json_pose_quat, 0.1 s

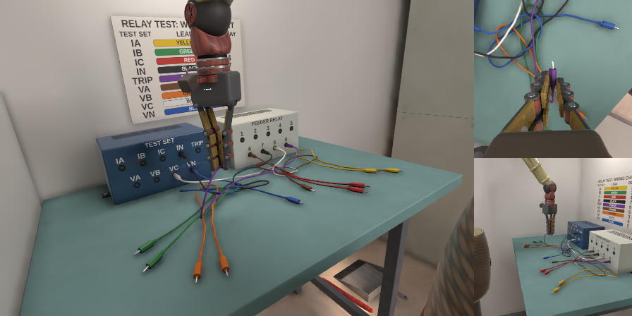R 583 51 127, 0 1 -100, -91 -42 0, 10. Base. Camera 138 338 309, 76 -56 -32, -61 -79 -7
{"arm": {"position": [0.583, 0.051, 0.127], "rotation": [0.002, -0.842, 0.539, 0.003], "gripper": 0.010}, "base": [0.000, 0.000, 0.000]}

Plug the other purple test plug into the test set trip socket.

{"arm": {"position": [0.620, 0.038, 0.138], "rotation": [0.000, -0.920, 0.392, 0.004], "gripper": 0.000}}
